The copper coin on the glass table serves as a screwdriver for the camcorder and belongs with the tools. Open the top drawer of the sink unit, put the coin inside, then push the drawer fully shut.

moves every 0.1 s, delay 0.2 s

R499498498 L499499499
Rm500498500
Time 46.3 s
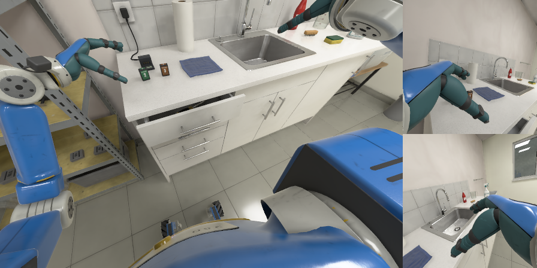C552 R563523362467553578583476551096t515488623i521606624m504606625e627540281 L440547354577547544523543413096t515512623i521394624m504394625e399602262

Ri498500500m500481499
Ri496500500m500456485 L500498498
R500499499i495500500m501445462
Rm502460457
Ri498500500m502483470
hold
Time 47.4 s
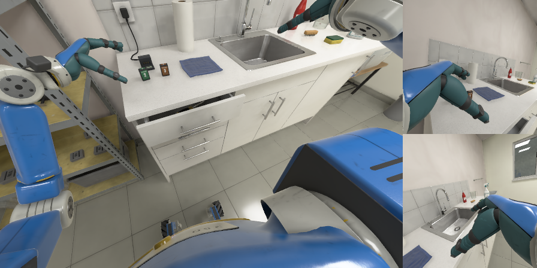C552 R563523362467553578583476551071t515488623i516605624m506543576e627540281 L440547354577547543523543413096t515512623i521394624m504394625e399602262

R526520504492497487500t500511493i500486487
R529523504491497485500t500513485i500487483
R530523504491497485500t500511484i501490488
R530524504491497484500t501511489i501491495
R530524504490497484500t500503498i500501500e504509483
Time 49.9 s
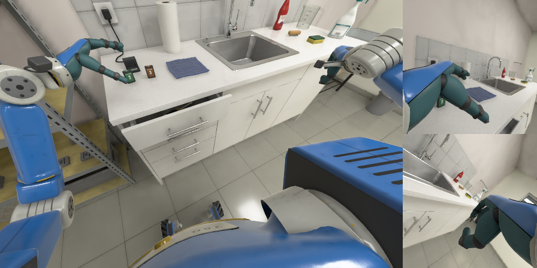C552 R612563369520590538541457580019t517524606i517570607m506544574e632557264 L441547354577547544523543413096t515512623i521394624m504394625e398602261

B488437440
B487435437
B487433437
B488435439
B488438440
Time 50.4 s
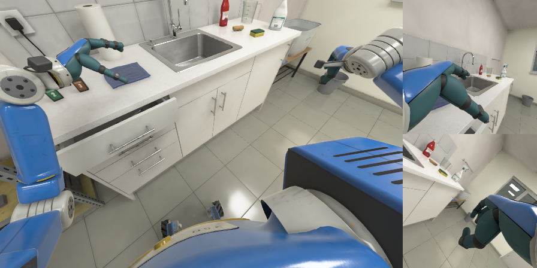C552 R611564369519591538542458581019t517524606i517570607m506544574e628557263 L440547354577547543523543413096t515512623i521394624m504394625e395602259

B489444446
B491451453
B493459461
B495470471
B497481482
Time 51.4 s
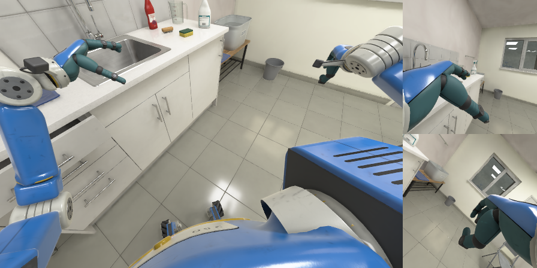C552 R610563369519590538541457581019t517524606i517570607m506544574e631556262 L439547354577547544523543413096t515512623i521394624m504394625e398602261

B517454457
B519446449
B521441443
B522438440
B523436438
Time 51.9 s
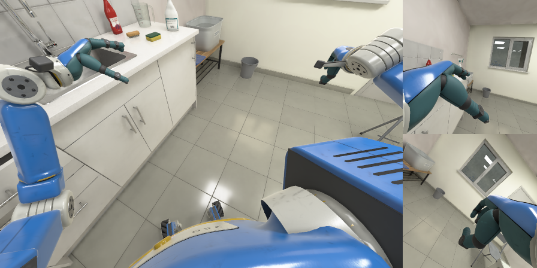C552 R612564369519591538541458581019t517524606i517570607m506544574e630557262 L441547355577547543523543413096t515512623i521394624m504394625e397602258

B523437438
B522440441
B520442443
B518448449
B516456457
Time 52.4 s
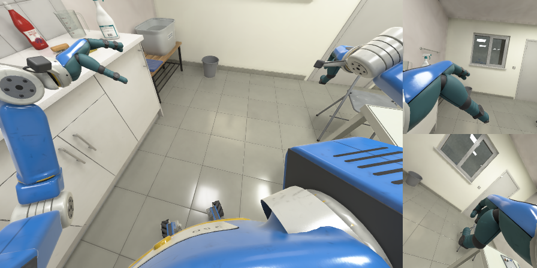C552 R611564369519591538541458581019t517524606i517570607m506544574e628557261 L440547354577548543523543413096t515512623i521394624m504394625e395602257

B513466466
B510475476
B506486486
B504494493
B507495491
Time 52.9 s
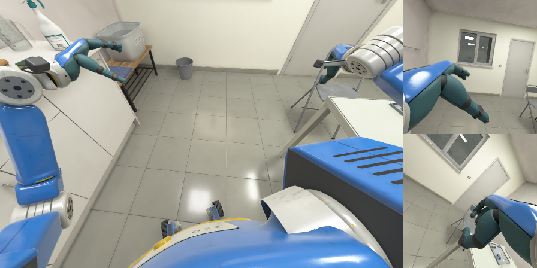C553 R610565368519591537542458581019t517524606i517570607m506544574e629557261 L439547354576548543523543413096t515512623i521394624m504394625e396602260

B515488482
B524480471
B533472461
B539466453
B545461446
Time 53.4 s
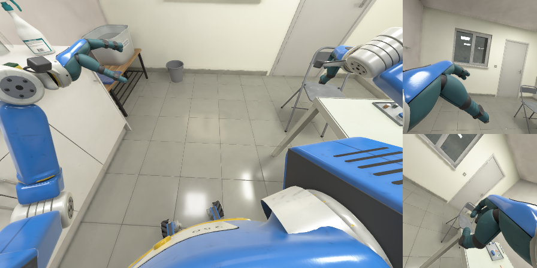C552 R611563369520590538541457580019t517524606i517570607m506544574e633557263 L440547355577547544523544413096t515512623i521394624m504394625e400602260

B548458441
B550456437
B550456437
B550457438
B548459440
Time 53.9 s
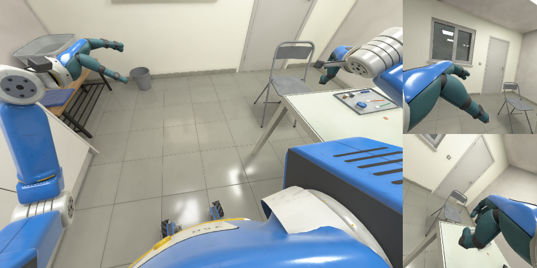C552 R611564369519591538541458581019t517524606i517570607m506544574e630557261 L440547354577547543523543413096t515512623i521394624m504394625e397602256

B544461445
B539466451
B532472460
B525479469
B517486479
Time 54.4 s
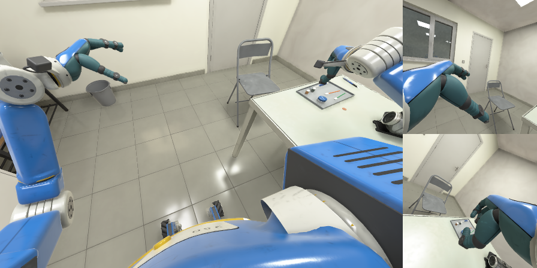C553 R611565369519591537542458581019t517524606i517570607m506544574e630557260 L440547354576548543522543413096t515512623i521394624m504394625e397602257

B508494489
B506498494
B513499488
B525496477
B536494466
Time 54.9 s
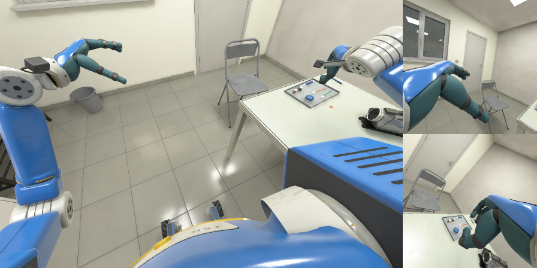C552 R610564369519591538541458581019t517524606i517570607m506544574e631557262 L439547354577547544523544413096t515512623i521394624m504394625e398602261

B546491458
B554490450
B560488443
B564487439
B567487437
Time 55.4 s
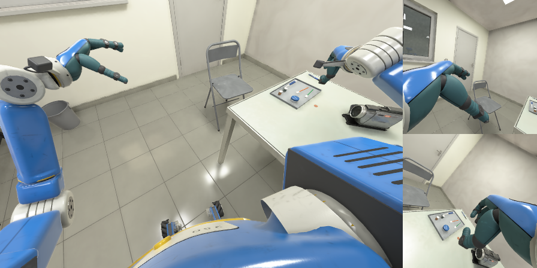C552 R611564369519591538541458581019t517524606i517570607m506544574e632557262 L440547355577547543523543413096t515512623i521394624m504394625e399602257

B567487437
B563487439
B560488442
B555490447
B548491455
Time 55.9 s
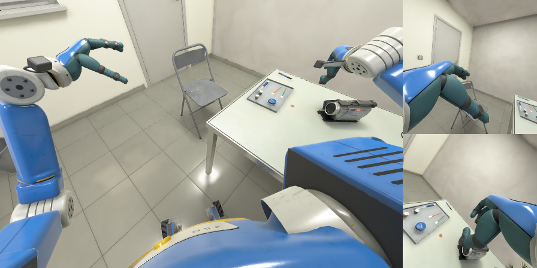C552 R611564369519591537541458581019t517524606i517570607m506544574e632557260 L440548354577547543523543413096t515512623i521394624m504394625e399602256

B538493464
B528495474
B515498485
hold
hold
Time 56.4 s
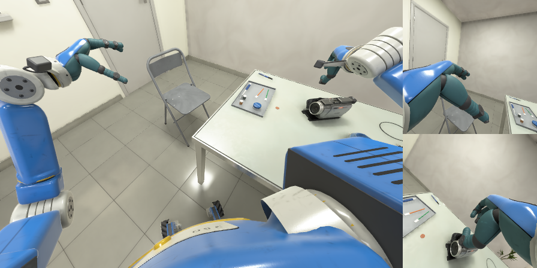C553 R611565369519591537541458581019t517524606i517570607m506544574e632557260 L440547354577548543523543413096t515512623i521394624m504394625e398602259

hold
hold
hold
hold
hold
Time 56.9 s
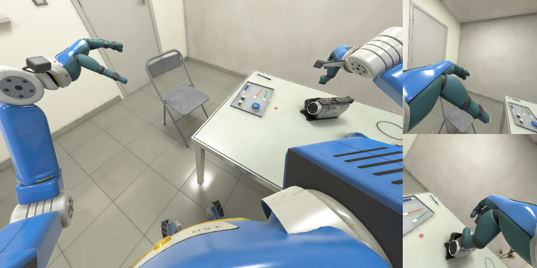C552 R611564369519591538541458581019t517524606i517570607m506544574e632557262 L440547354577547544523543413096t515512623i521394624m504394625e399602262

hold
hold
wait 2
Re499509503
Re498516505
Re497518507
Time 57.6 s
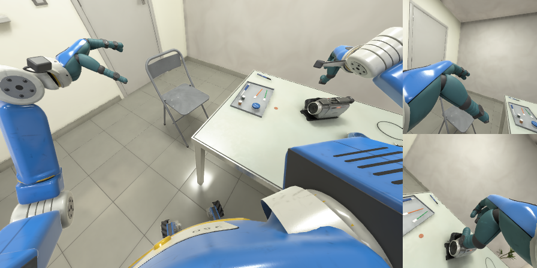C552 R611564369519591538541458581019t517524606i517570607m506544574e632557261 L440547354577547543523543413096t515512623i521394624m504394625e399602262

R500505506498499501500e496514512
R500515515495499502500e496505517
R500525526491498504500
R500532533489497505500
R500537536488497506500
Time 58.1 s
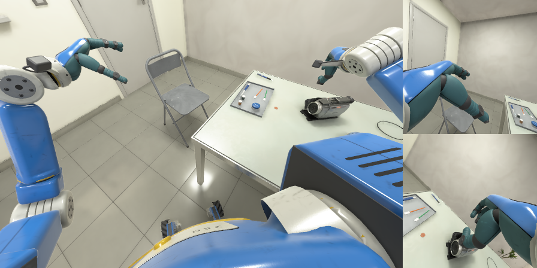C552 R611567372517592535541461582019t517524606i517570607m506544574e630564267 L440547354577547544523543413096t515512623i521394624m504394625e399602262

R500538536488497506500
R501540535489497505500
R502542532490497505500
R502544527492498504500
R501547523493498504500
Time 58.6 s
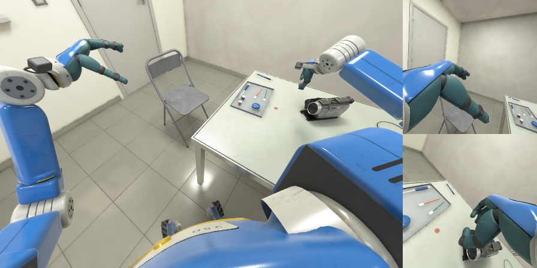C552 R611588390507599514540484590019t517524606i517570607m506544574e627555282 L440547354577547544523543413096t515512623i521394624m504394625e399602262

R499549518495498503500
R498549514496498502500
R499542509
R499532506499500500500
R499519503499500500500
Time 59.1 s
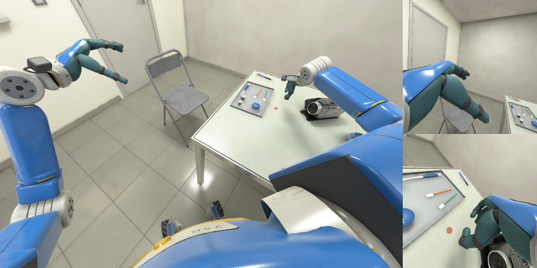C552 R611613401501600501537498593019t517524606i517570607m506544574e619566295 L440547354577547543523543413096t515512623i521394624m504394625e399602262

R499507501
hold
hold
hold
hold
R500497499
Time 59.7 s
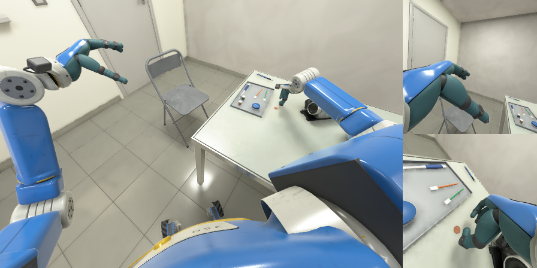C552 R611623403500600500537500593019t517524606i517570607m506544574e617572297 L440547354577547543523543413096t515512623i521394624m504394625e399602262

R500495498
hold
hold
hold
R499506498
R499513498
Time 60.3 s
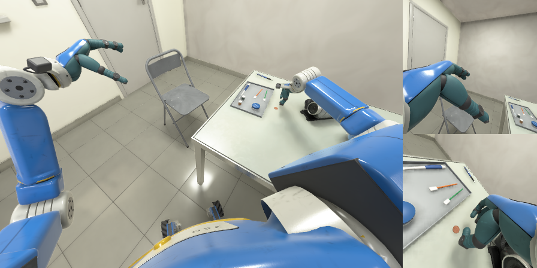C552 R611622403500600500537500593019t517524606i517570607m506544574e617571297 L440547354577547543523543413096t515512623i521394624m504394625e399602262

R500519498
R500520498
R499520497
R499516498
R499511498
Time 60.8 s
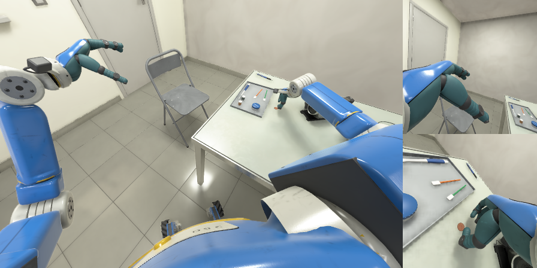C552 R611630402500600500537500593019t517524606i517570607m506544574e616575297 L440547354577547543523543413096t515512623i521394624m504394625e399602262

R500506498
R500502499
hold
hold
hold
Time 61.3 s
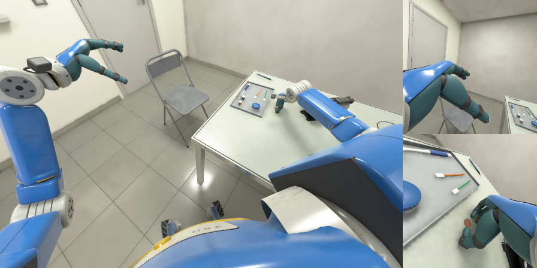C552 R611636402500600500537500593018t517524606i517570607m506544574e615578297 L440547354577547543523543413096t515512623i521394624m504394625e399602262

hold
Rt501505500i500496501
R499498499
Ri501496500
R500498498t500502500i500495500
Ri501495500
Rt500502500i500495500
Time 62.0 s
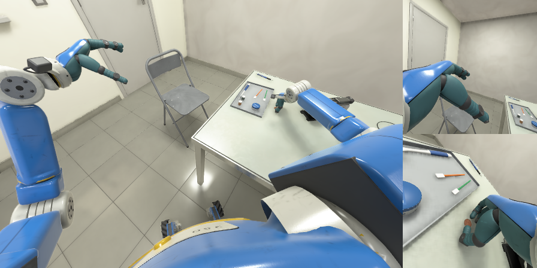C552 R611636402500600500537500593012t518528606i518566607m506544574e615578297 L440547354577547543523543413096t515512623i521394624m504394625e399602262

Rt500503500i500495500
Rt500503500i500495500
Rt500499500i500499500
Rt500502498i500498498m500500498
Ri501497498m500500497
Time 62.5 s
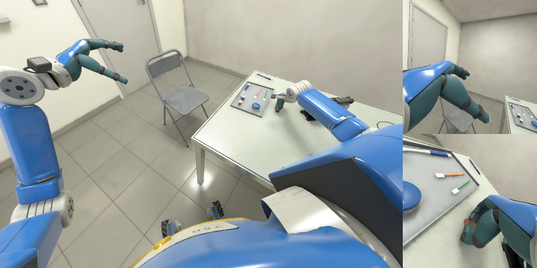C552 R611636402500600500537500593007t517530607i518561608m506544574e615578296 L440547354577547543523543413096t515512623i521394624m504394625e399602262

Rt501504498i501496498m500500497
Rm500500497
Rm500500497
Rt500503498m500500497
hold
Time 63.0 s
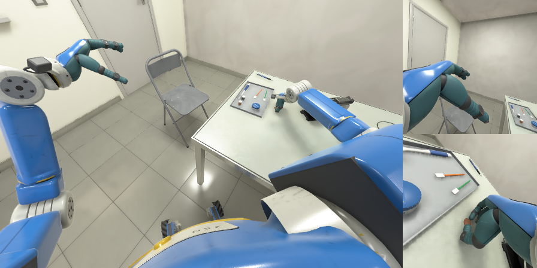C552 R611636402500600500537500593007t518531607i518561608m506544570e615578296 L440547354577547543523543413096t515512623i521394624m504394625e399602262

Rm500500497
R499499500
hold
Rm500501498
hold
hold
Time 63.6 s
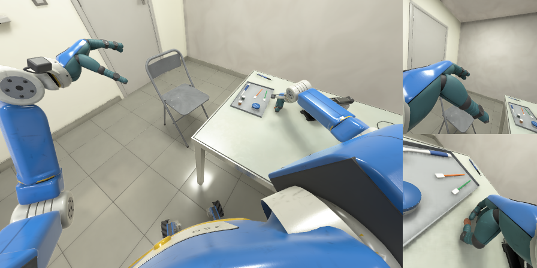C552 R611636402500600500537500593007t518531607i518561608m506544565e615578297 L440547354577547543523543413096t515512623i521394624m504394625e399602262

R499495499
R499491499
R500488499
R500487498
R499483497501500500500
R498478497502500500500
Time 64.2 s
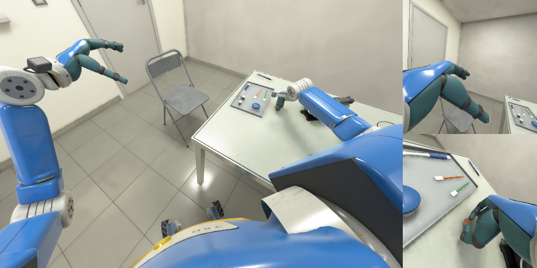C552 R611633402500600500537500593007t518531607i518561608m506545564e615577296 L440547354577547543523543413096t515512623i521394624m504394625e399602262

R498468495503500499500e509484495
R497459493503500498500e511478493
R495452488504500498500e514473487
R494447485506500498500
R493446480507500497500
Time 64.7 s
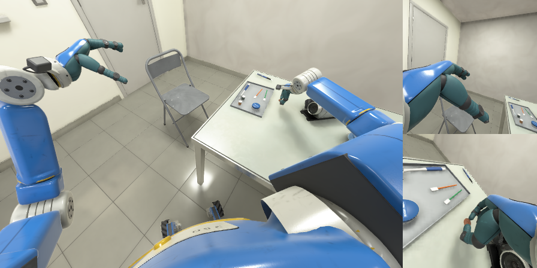C552 R610618400502600504537495593007t518531607i518561608m506545564e619570294 L440547354577547543523543413096t515512623i521394624m504394625e399602262

R491448477508500497500
R488450474509500497500
R488452472510501496500
R488453471510501496500
R488453470510500496500
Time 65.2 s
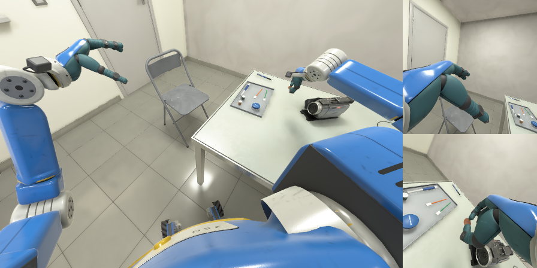C552 R606592390508598519536480591007t518531607i518561608m506545564e627554282 L440547354577547543523543413096t515512623i521394624m504394625e399602262

R489454470509500496500
R490457473509501496500
R491464477508501497500
R493472482506500498500
R497484490
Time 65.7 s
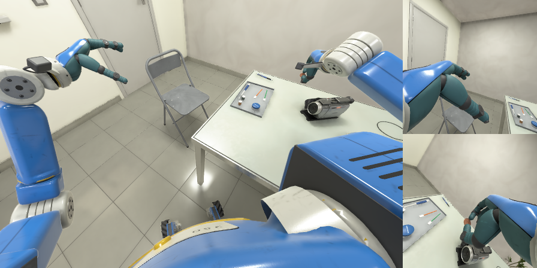C552 R600569376515592536535461585007t518531607i518561608m506545564e630557271 L440547354577547543523543413096t515512623i521394624m504394625e399602262

R499493496
Rt499502498
hold
B499500501
B494501507
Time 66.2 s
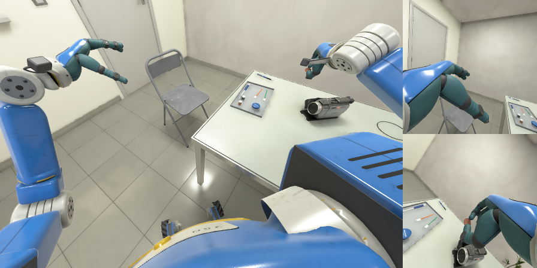C552 R599563373516591539534458584007t518531607i518561608m506545564e630559269 L440547354577547543523543413096t515512623i521394624m504394625e399602262

B485502520
B473504535
B462505548
R498495494501500499500 B453505559
B446505568
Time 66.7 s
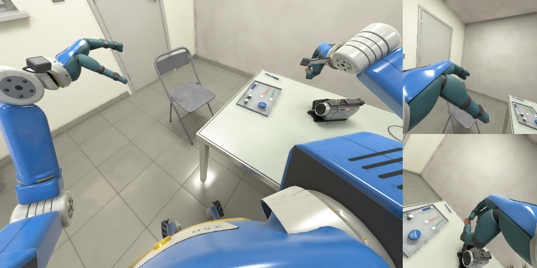C553 R599564372515591538534459584007t518531606i518561608m506545564e631559268 L440548354577548543523543413096t515512623i521394624m504394625e399602264

B442506574
B442506575
B442505575
B445505569
B450505563
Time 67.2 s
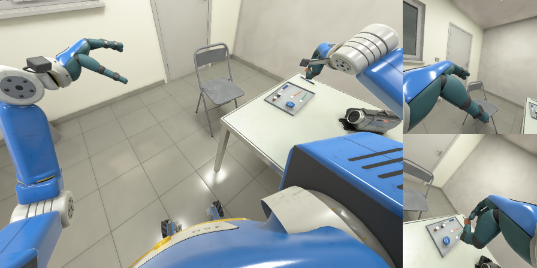C552 R599563373516591539534458584007t518531606i518561608m506545564e632559269 L440547354577547544523543413096t515512623i521394624m504394625e400602268

B458505554
B469504541
B480503527
B491501513
B494503509
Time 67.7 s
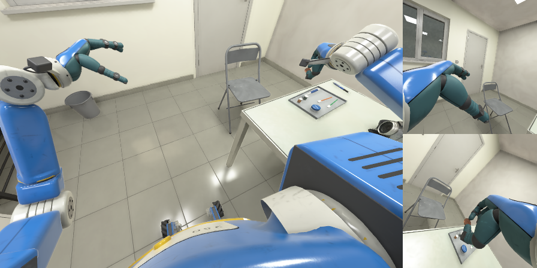C552 R599563373516590539534457584007t518531606i518561608m506545564e631559271 L440547355577547544523544413096t515512623i521394624m504394625e399602265

B489510518
B479518533
B470525547
B462530558
B456534567
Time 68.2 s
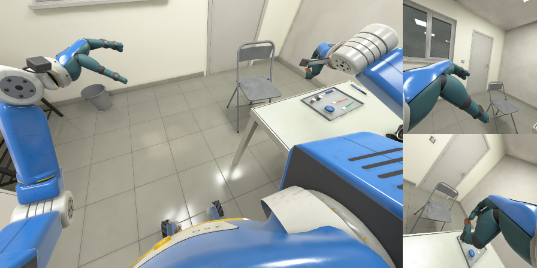C553 R598565372516591539534458584007t518531606i518561608m506545564e630559267 L439547354576548543522543413096t515512623i521394624m504394625e398602264

B452536572
B451536575
B452535574
B455533570
Rt499502499i501494497 B460531562
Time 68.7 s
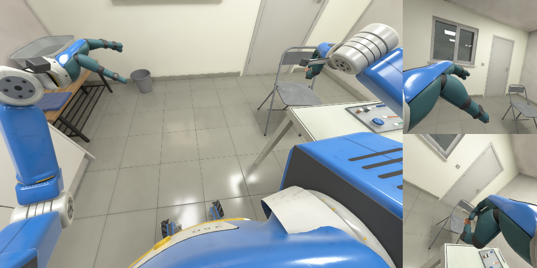C552 R599563373517591539534458584007t518531606i518561608m506545564e634559269 L439547354577547544523543413096t515512623i521394624m504394625e402602268

B466526553
B475520540
B484513525
R505503503500500501500 B493506512
B497507510
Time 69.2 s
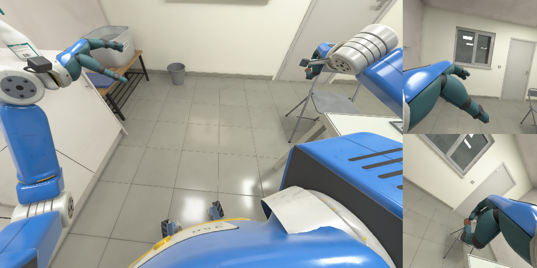C552 R600562373517590540534457584007t517531607i518561608m506545564e633559271 L440547355577547544523544413096t515512623i521394624m504394625e401602266

B496515520
B491526534
B486537548
R489490492 B482545559
B479552568
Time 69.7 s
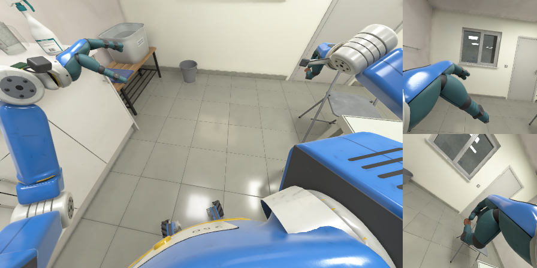C553 R598565373515591539534458584007t517531607i518561608m506545564e630559267 L439547354576548543522543413096t515512623i521394624m504394625e398602263

B478554573
B477555575
B477553575
B479549569
B482544562
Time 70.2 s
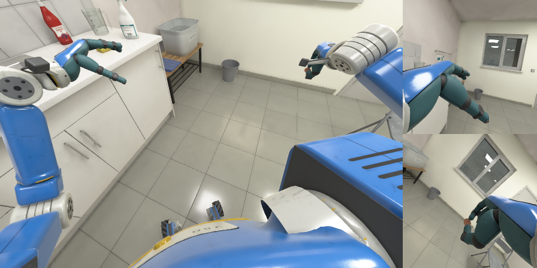C552 R599563373516591539534458584007t517531607i518561608m506545564e635558268 L439547354577547543523543413096t515512623i521394624m504394625e403602266

B485538552
B489528539
B493518525
B498508511
B501508510
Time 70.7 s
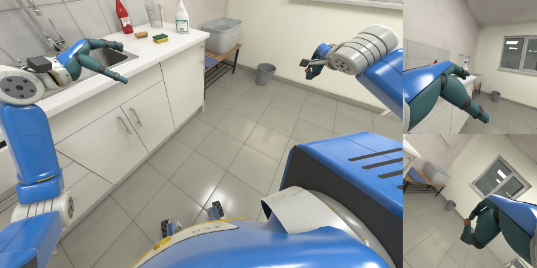C552 R600563373517590539534457584007t517531607i518561608m506545564e634559270 L440547354577547544523543413096t515512623i521394624m504394625e402602265

B504516521
B506529536
B508540549
B509549559
B509555567
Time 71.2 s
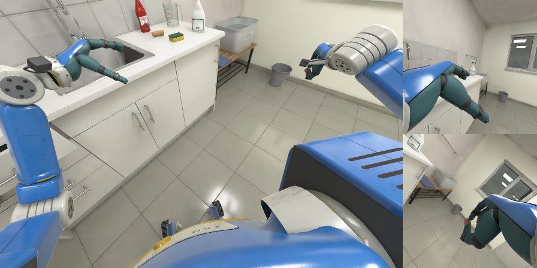C553 R598565373515591539534458584007t517531607i518561608m506545564e629559266 L439547354576548543522543413096t515512623i521394624m504394625e398602263

B510559574
B509558575
B509557573
B508553569
B508547562
